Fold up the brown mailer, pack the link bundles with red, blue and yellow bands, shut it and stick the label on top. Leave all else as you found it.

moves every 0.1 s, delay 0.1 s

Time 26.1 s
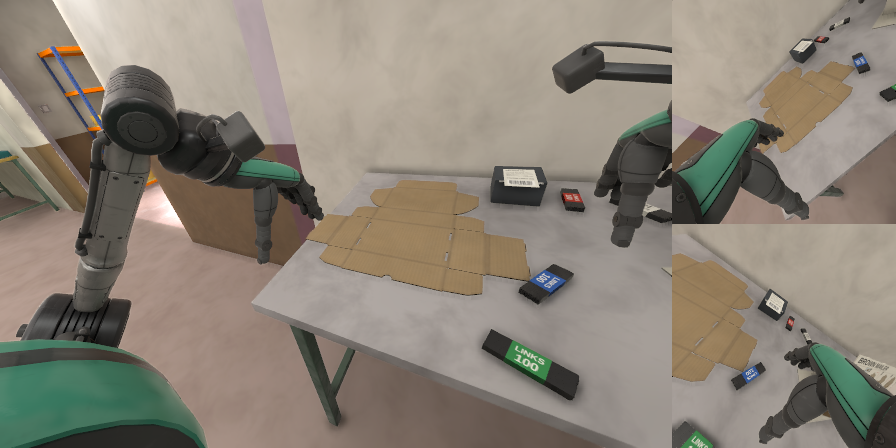C533 R580552317500600500557500582096t515488623i521606624m504606625r487607622l472604602e603537227 L475551327500600500443500418096t515512623i521394624m504394625r487393622l472396602e402564300 E536521

hold
R500496499 L500497499
R499489499e495501502 L499490499e498490498
R499480499501500500500e491497503 L499482499501500499500e497481495
R499473498e488491502 L499474498e495473494
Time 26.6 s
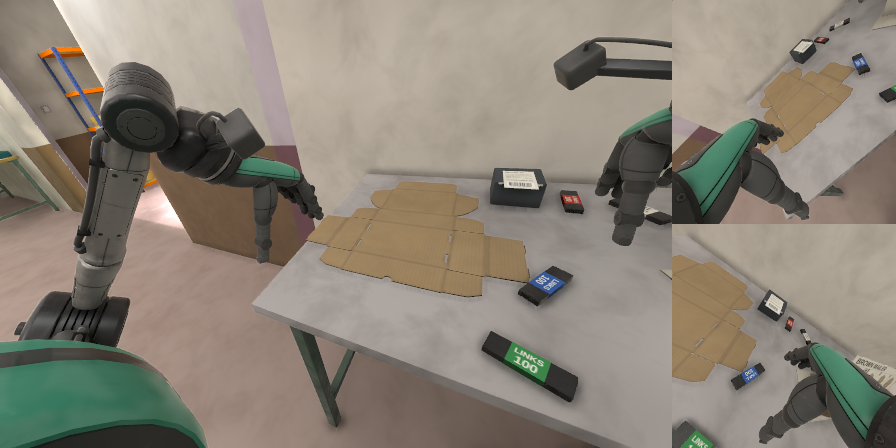C532 R581551317500600500557500582096t515488623i521606624m504606625r487607622l472604602e603539228 L475551327500600500443500418096t515512623i521394624m504394625r487393622l472396602e403565301 E536521

R499471498e488487502 L499472498e495468496
R500474499500500499500e488485501 L500474499e495469496
R500479501e490484499 L500478500e496473495
R500481501e491484499 L500480500e497476495
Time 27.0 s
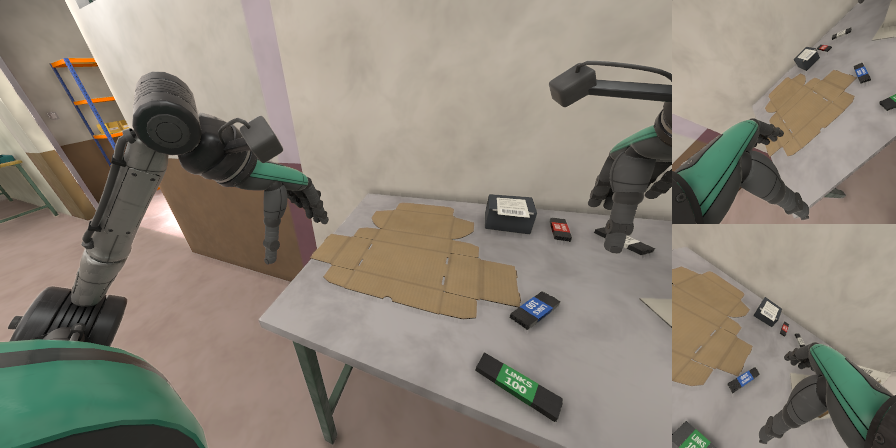C530 R584552321501600500558499582096t515488623i521606624m504606625r487607622l472604602e601546233 L479551332500600501442501418096t515512623i521394624m504394625r487393622l472396602e404564305 E536521

R500481500e491485498 L500481500e497477495
R500481499e491485498 L500481500e497477495
R500480500e491484499 L500480500e496475495
R500481500e491485499 L500481500e497475496
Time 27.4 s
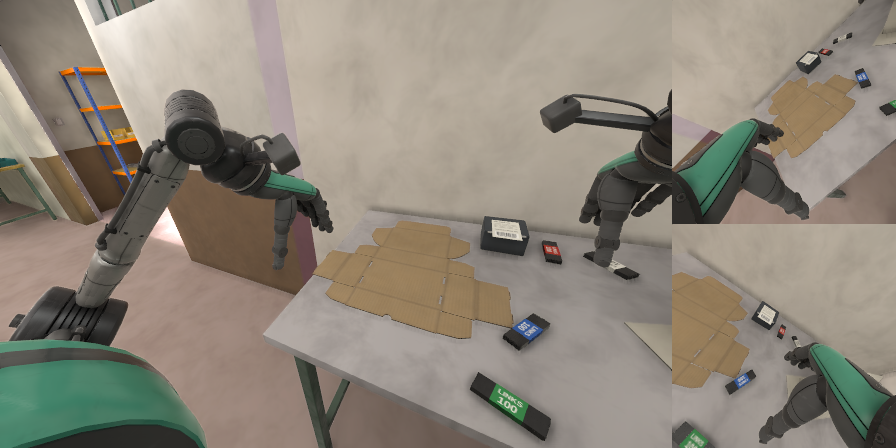C528 R588554325501600500558499582096t515488623i521606624m504606625r487607622l472604602e600549237 L482554336500600501442501418096t515512623i521394624m504394625r487393622l472396602e406563307 E536521

R500483501e491486499 L501482501e497476496
R501483501e490487500 L501482501500500501500e497476496
R501485501500500501500e489488500 L501483500e497477495
R501490500e490493500 L500489500e498484495
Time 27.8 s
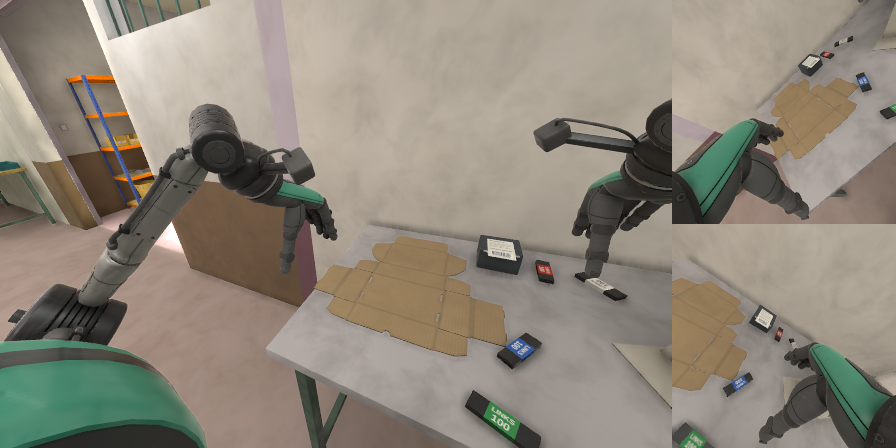C526 R591557329501600500558500581096t515488623i521606624m504606625r487607622l472604602e598554240 L485557340499600501442500418096t515512623i521394624m504394625r487393622l472396602e407563309 E536521

R500498500499500500500e492501502 Le498493496
L501501501
hold
hold
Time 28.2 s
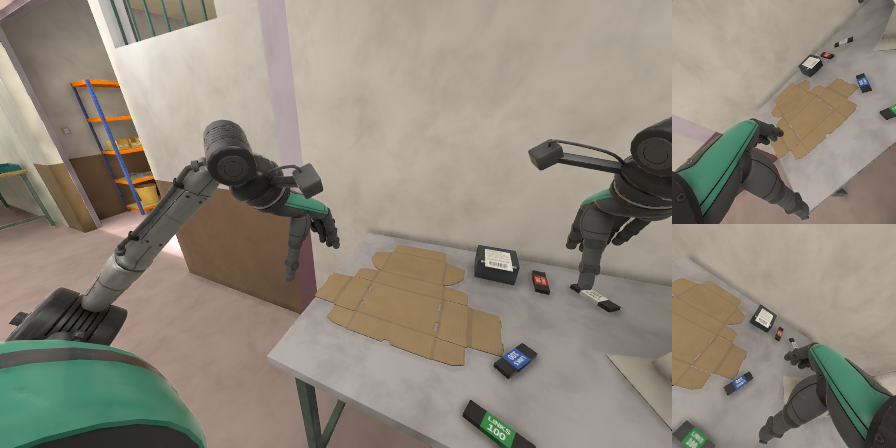C526 R591560330500600499558500581096t515488623i521606624m504606625r487607622l472604602e597557241 L486559341499600501442500419096t515512623i521394624m504394625r487393622l472396602e407564309 E536521

L499498499
E496503
E477516
E445538
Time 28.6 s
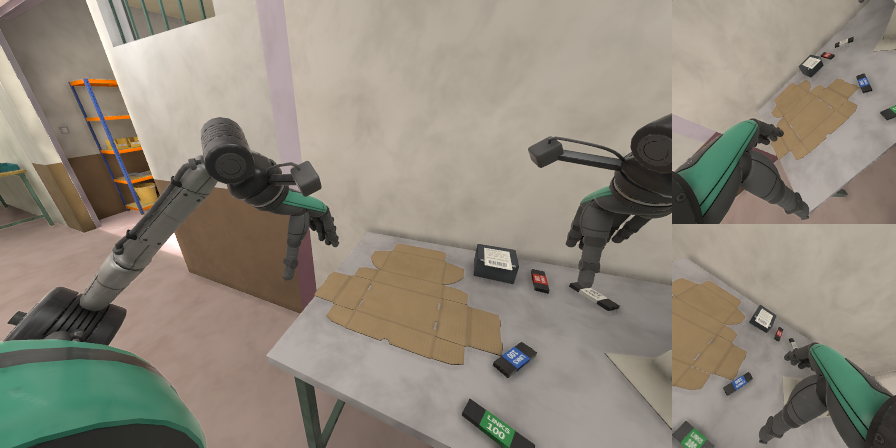C526 R589559332501600499557500582096t515488623i521606624m504606625r487607622l472604602e597557243 L484558341499600501444500417096t515512623i521394624m504394625r487393622l472396602e406564307 E535522

E412561
E390576
E387578
E405566
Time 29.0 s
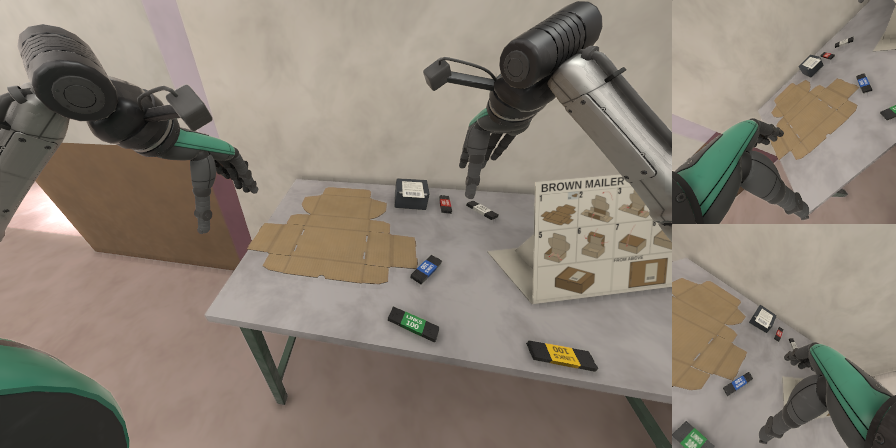C543 R543553359501600500521500598096t515488623i521606624m504606625r487607622l472604602e583550280 L442552328499600500479500402096t515512623i521394624m504394625r487393622l472396602e382557267 E512537

E438543
hold
hold
hold
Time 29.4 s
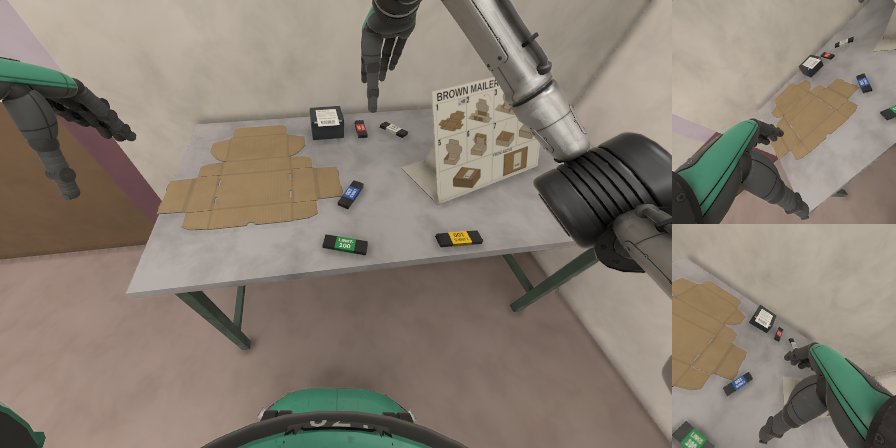C551 R515550367501600500501500600096t515488623i521606624m504606625r487607622l472604602e571547298 L422549316499600500500500400096t515512623i521394624m504394625r487393622l472396602e376554244 E500546

hold
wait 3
B504503502
B510509505
B517516508
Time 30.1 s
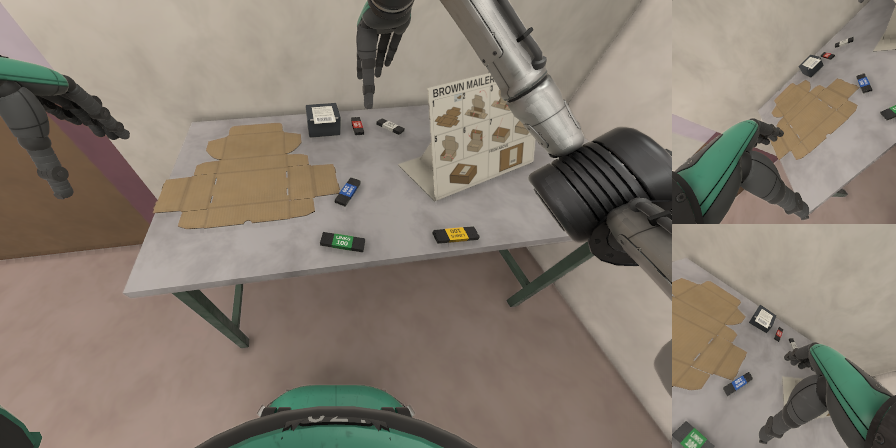C551 R514549367501600500500500600096t515488623i521606624m504606625r487607622l472604602e570547299 L421548315499600500500500400096t515512623i521394624m504394625r487393622l472396602e376554243 E500546

L497502504499500499500 B524522511
B530528514
B534532517
B537535518
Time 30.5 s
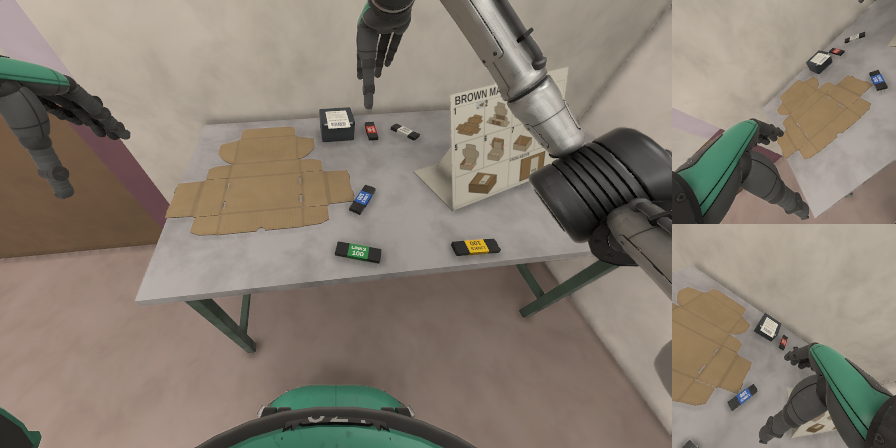C551 R514549367501600500500500600096t515488623i521606624m504606625r487607622l472604602e570547299 L422548315499600500500500400096t515512623i521394624m504394625r487393622l472396602e376554244 E500546

B540537519
B541538519
B540538520
B538536519
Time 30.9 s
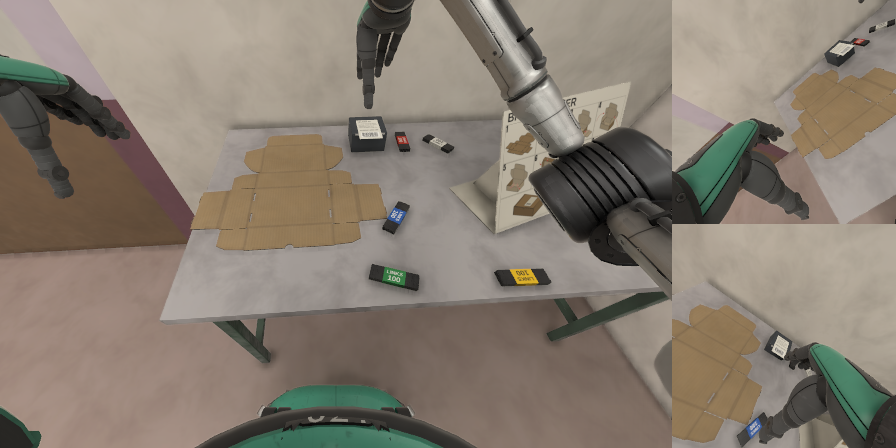C551 R514550367501600500500500600096t515488623i521606624m504606625r487607622l472604602e568547301 L422548315500600500500500400096t515512623i521394624m504394625r487393622l472396602e374554244 E500546

L500499498 B535533517
B530528514
B524523512
B518516509
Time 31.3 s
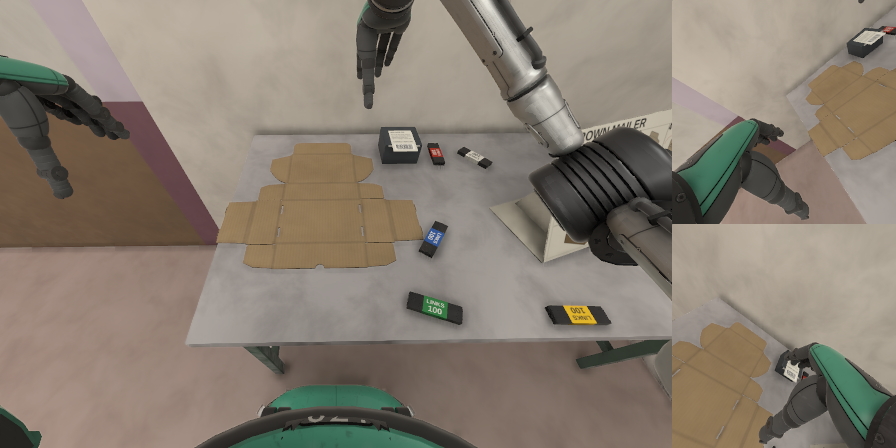C551 R514550367501600499500501600096t515488623i521606624m504606625r487607622l472604602e571547298 L422549315500600500500500400096t515512623i521394624m504394625r487393622l472396602e377554243 E500546

B511510505
hold
hold
hold
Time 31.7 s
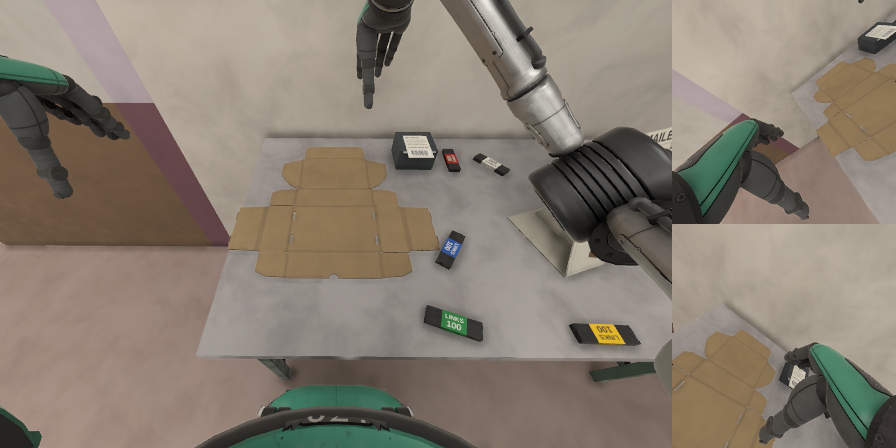C552 R514550367501600499500501600096t515488623i521606624m504606625r487607622l472604602e570547298 L422549315500600500500500400096t515512623i521394624m504394625r487393622l472396602e377554242 E500546

hold
hold
hold
hold
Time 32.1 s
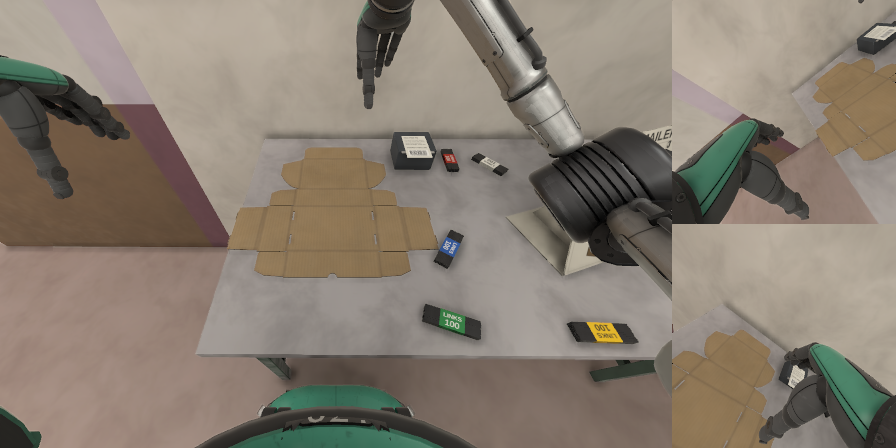C551 R514549367501600500500500600096t515488623i521606624m504606625r487607622l472604602e570547299 L422548315500600500500500400096t515512623i521394624m504394625r487393622l472396602e376554243 E500546

hold
hold
Lm500503500
Li498500500m500520498r500513502l500503502
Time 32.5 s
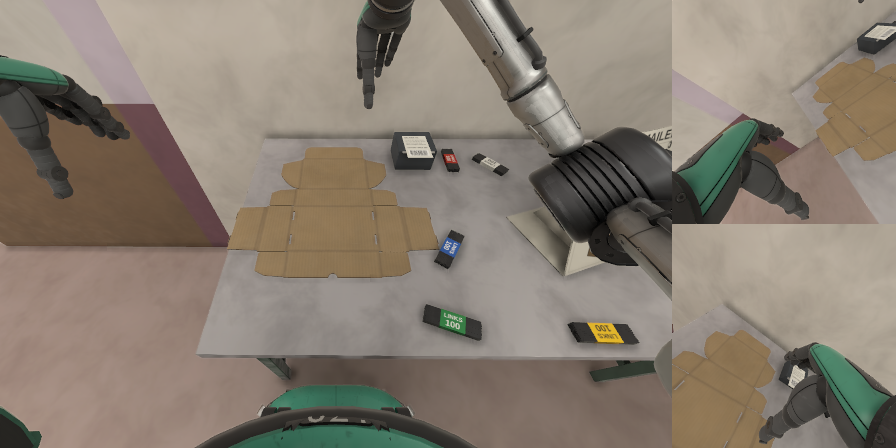C551 R514549367501600500500500600096t515488623i521606624m504606625r487607622l472604602e570547299 L422548315500600500500500400096t515512623i521394624m504394625r487393622l472396602e376554243 E500546

Li496500500m500547483r500540494l502524507
Li495500500m502555459r502560468l506556494
Lm502537455r503549450l507560465
Li498500500m502513469r503522455l504535454
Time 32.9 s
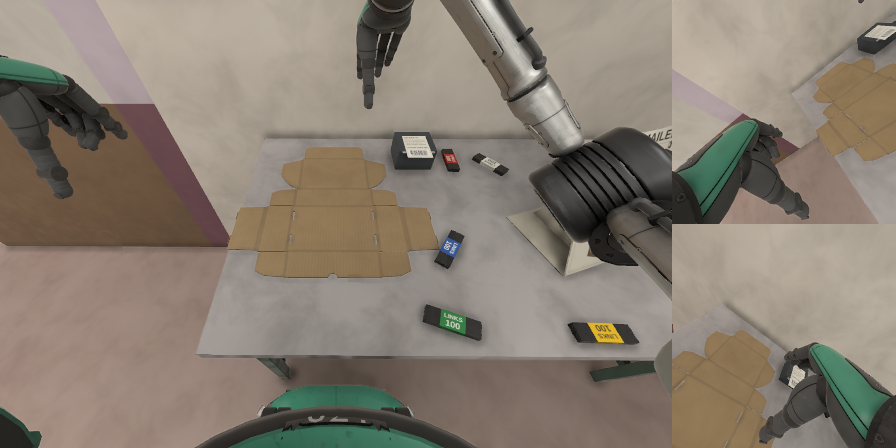C551 R514550367501600500500500600096t515488623i521606624m504606625r487607622l472604602e570547299 L422548315500600500500500400075t515512623i516395624m505451595r488449601l476442604e376554243 E500546

Ll501507469
Ll500498489
Lr500500498l501501497
Rm500497500 Lr500500499l501501497
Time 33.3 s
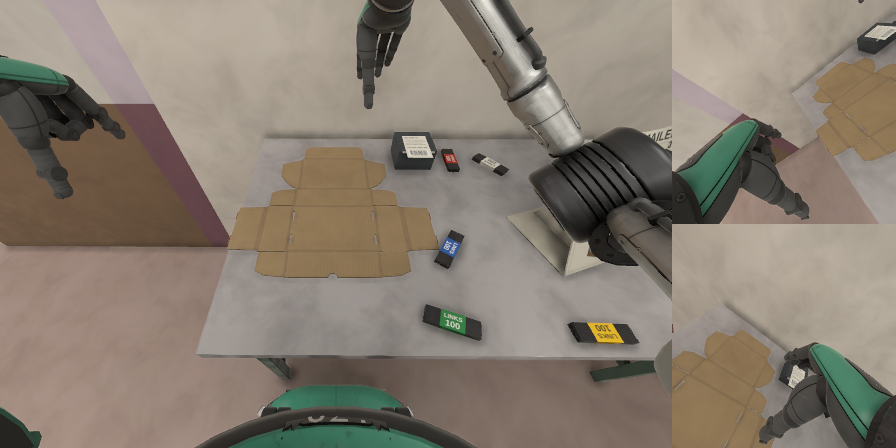C551 R514549367501600500500500600096t515488623i521606624m504606625r487607622l472604602e570547299 L422548315500600500500500400072t515512623i515394624m506456575r490460567l478461563e376554243 E500546

Ri498500500m500480498r500487501l500497502 Ll501500498
Ri496500500m501453483r500460494l502476507
Ri495500500m502445459r502440468l506444494 Ll500499499
Rm502463455r503451451l507440464
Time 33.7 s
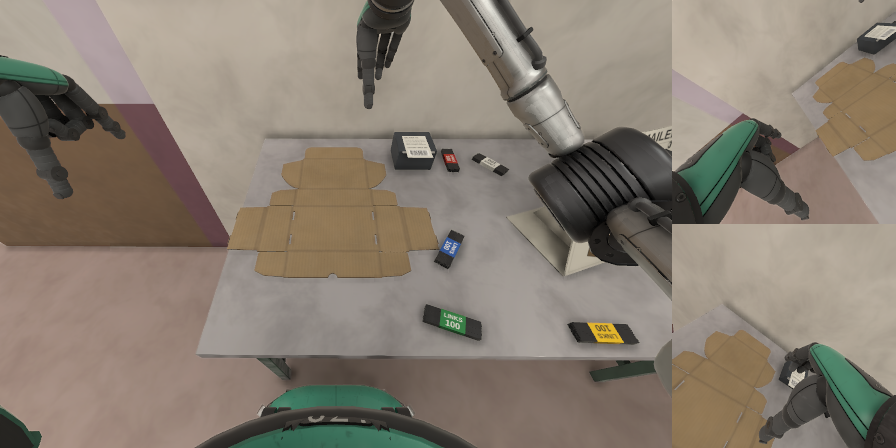C551 R514549367501600500500500600084t515488623i518605624m505568615r487575619l473587609e570547299 L422548315500600500500500400072t515512623i515394624m506456575r490460567l479462561e376554243 E500546

Ri498500500m501487469r502478455l504465454
Rr501496477l501493469
Rl500503489
R500500499t500501500i500499500r500500497l501501495 L501500500t500499500i500501500
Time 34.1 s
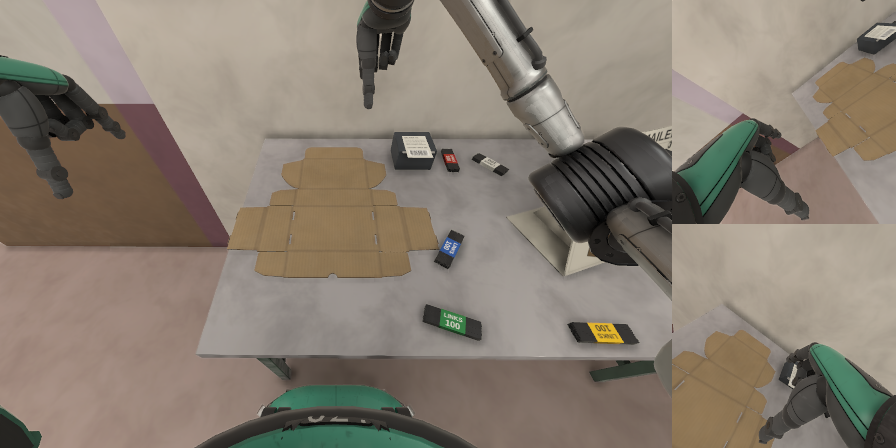C551 R514549367501600500500500600072t515488623i515605624m506544575r490540569l478538565e570547299 L422548315500600500500500400072t515512623i515394624m506456575r490460567l479461560e376554243 E500546

R508511488500490500500t500506502i500493502 L510511502500510500500t500494502i500506502
R519526472500477500500t500511501i500488501 L523526505500523500500t500489501i500511501
R528537460500468500500t500514500i500485497 L534537507500532500500t500486500i500514500
R531538456500466501500t500511498i500489494 L538538507501534500500t500495501i500505501m500500499r500500499l500500499
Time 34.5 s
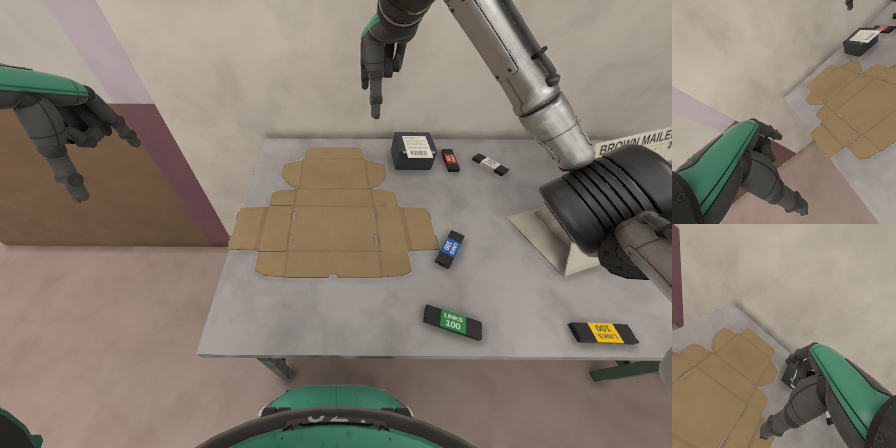C551 R519556360501600500480500598058t515497625i515594626m506544575r490540566l479539560e583556292 L428555317500600500480499402058t515503625i515404626m506456575r490460567l479461560e379560243 E500546

R530538456499465501500t500509493i500489487 L537539507501535500500t499500500i500501500
R529539456499465500500t500511486i500496492 L535539507500535499500t500497500i500503499
R528539456499465500500t500508486i500496492 L535540508500535499500t500498499i500502499
R528539456499465500500t500506497i500496497m500500499l500500499 L535539508501535499500t500497500i500501499m500500501
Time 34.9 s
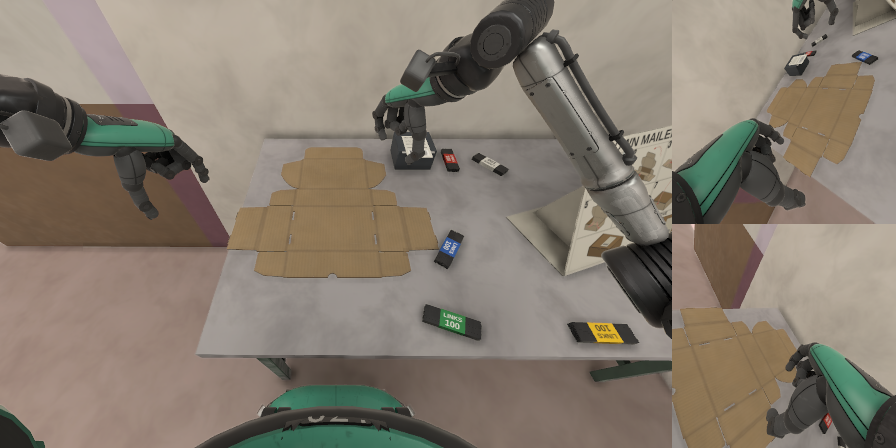C551 R530572343501600501437500577036t516512614i516582614m506544575r490540566l479539560e602567274 L442571320499600499436499423050t515498625i515410625m506456574r490460566l479461559e383567246 E500546

R529539457499465501500t500497503i500499498 L536539508501535500500t500495500i500505500
R529539457499465501500t500500499i499500500 L536539507500534500500t501484500i501517499m500500498r500499498l500500498
R521528468500474501500t500507495i501495499m500500499r500501499l500500499 L526528505500525500500t500500499i500499499m500501500r500500501l500500501
Rt500513494i501489497m501500497r500500497l501500497 L512513502t499505499r500500501l500500501
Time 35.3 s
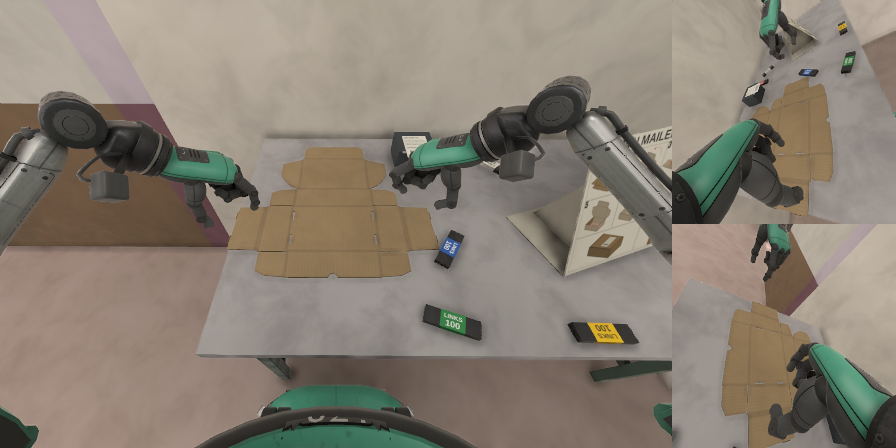C551 R541587326500600500408500540033t516514612i515579611m506544574r490540566l479539559e613567256 L456587323499600499408499461035t516488625i516421625m506456573r490460565l479461558e391574255 E500546

R501502496499497500500t500511497i501489498r500500497 Li499491500m500500501
Rt500496499i500502498m500500502r500500501l500500502 L499500500
Rt500490501i499510501r500500502l500500502
R501500500i499509501
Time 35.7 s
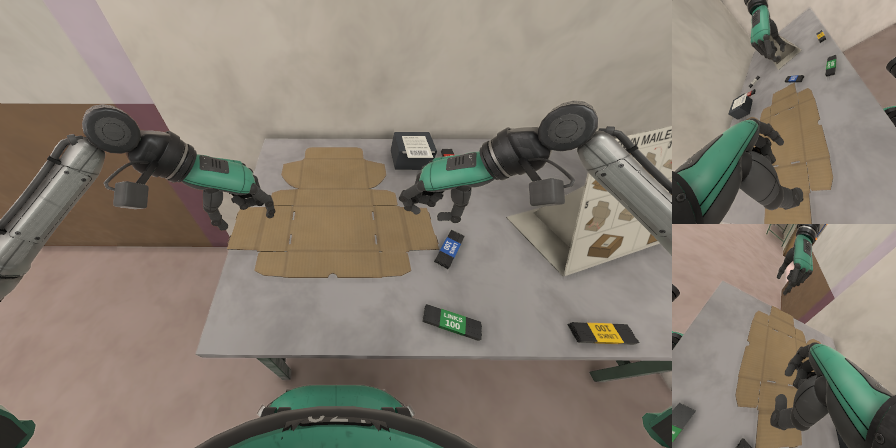C551 R542589324500600500406500535022t516521608i516572608m506544573r490540565l479539558e614567255 L458589324500600500406500466048t514496624i515411624m506457574r490460566l479461560e391575255 E500546

Rr500500501l500500501 Lt501500500
R489509499501505500500 L506508510500498500500
R469524497503515501500 L517523527500495500500
R452537495504523502500 L526536540500492500500
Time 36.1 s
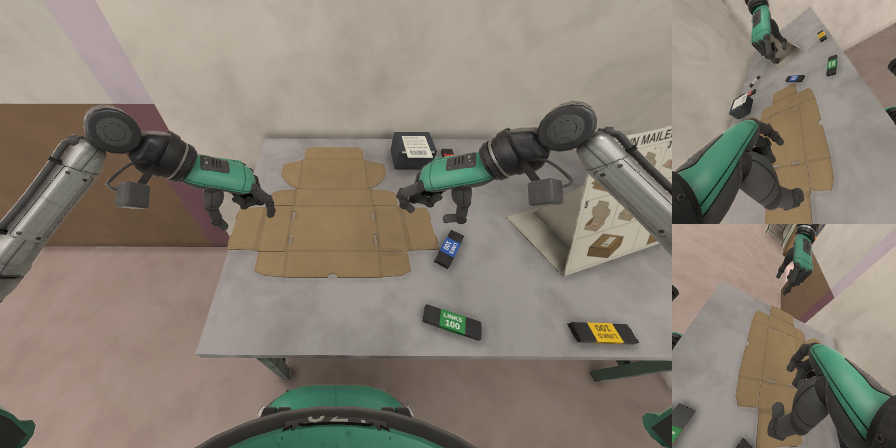C551 R539591324500600501408500539032t516514609i516579609m506544574r490540566l478539560e613570255 L459591327500600500407500464048t515496624i515411624m506456574r490460566l479461560e394577258 E500546

R447541495505526503500 L530541545501491500500
R446541494505526503500 L530541546501491500500
R445540494506526503500 L530541545501491500500
R445539494506526503500 L529540544501491500500
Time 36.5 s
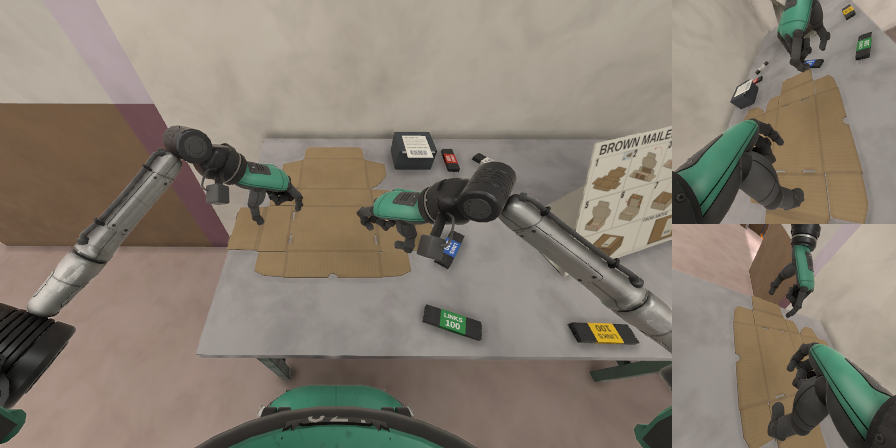C551 R521606322498600506424495565032t516514609i516579609m506544574r490540566l478539560e605580254 L469605342500600499411500455048t515496624i515411624m506456574r490460566l479461560e405581266 E500546

R445540494506526503500 L527540541502491500500
R449538494505524502500 L522535533502492501500
R455535495505521502500 L514529521
R467530496504516502500 L507523511501497500500
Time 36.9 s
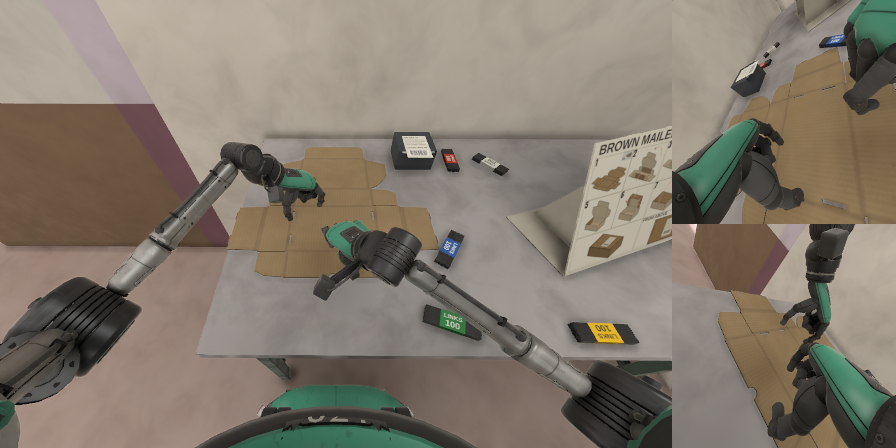C551 R498624320498599514454487588032t516514609i516579609m506544574r490540566l478539560e579599248 L481622360500600499417499444048t515496624i515411624m506456574r490460566l479461560e422584275 E500546

R481524498503509501500 L502521504
R493520500501504500500 L500519500
R498518502 L500518500501500500500
R500513501 L500515500t498500500
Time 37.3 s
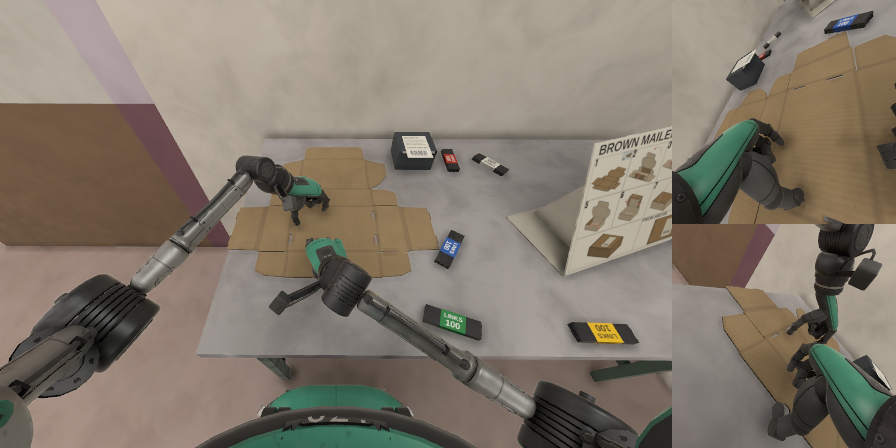C551 R491632319499599517465484592032t516514609i516579609m506544574r490540566l478539560e573602246 L482630362500600500418500442048t515496624i515411624m506456574r490460566l479461560e424585275 E500546

R500506501 Lt498498500i500498500
R500504502 Lt498497500
hold
L498515499t498496500
